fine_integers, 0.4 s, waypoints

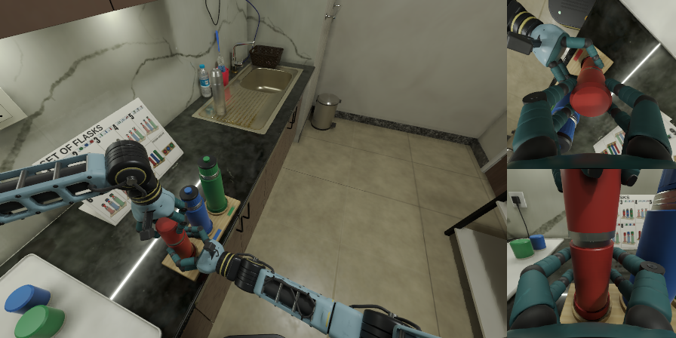R 383 204 961, 41 91 0, 91 -41 0, 49, tips 19 -32 131, 19 33 131, -19 33 131, -19 -32 131. L 386 209 1065, 0 0 -100, -19 98 0, 37, tips 19 26 131, 19 -27 131, -19 -28 131, -19 26 131. Base. Camera 133 0 1544, 68 -2 -74, -3 -100 0
38349,20379,96142,-15181,-9821,-15168,4875,1865,-3185,13066,1857,3310,13103,-1857,3291,13112,-1857,-3215,13117,38564,20875,106470,2968,-31262,39,3656,1895,2553,13057,1857,-2723,13099,-1857,-2756,13079,-1857,2640,13075,0,0,0

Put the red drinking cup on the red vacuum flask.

38406,20385,96080,-15183,-9698,-15113,3375,1865,-823,12295,1857,-344,11812,-1857,-309,11812,-1857,353,11748,38537,20893,106267,-12052,-28987,75,2182,1827,1144,12656,1957,-323,12299,-1757,-359,12283,-1757,456,12294,-5,-9,0
